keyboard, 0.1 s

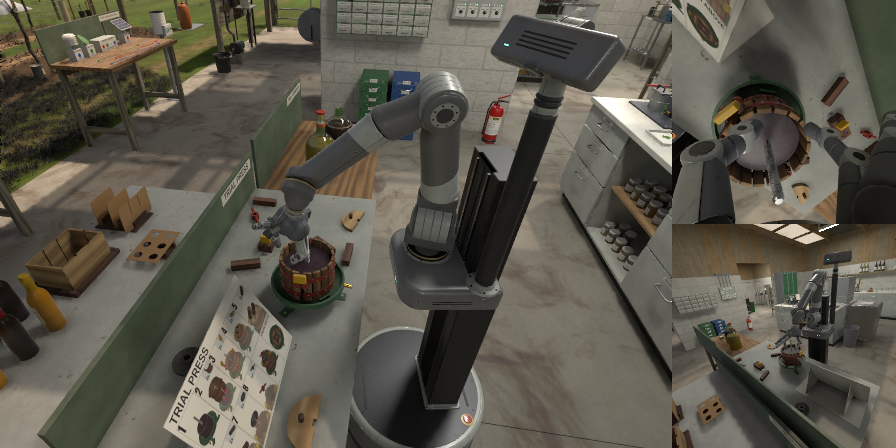R -146 789 891, -22 96 15, -67 -26 70, 54, tips 0 -40 175, 30 124 157, 0 38 178, -30 124 158. Base. Camera 1790, 1 61 79, 100 -1 0

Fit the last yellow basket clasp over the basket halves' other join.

> a7 f1 w12 k3 e6 j3
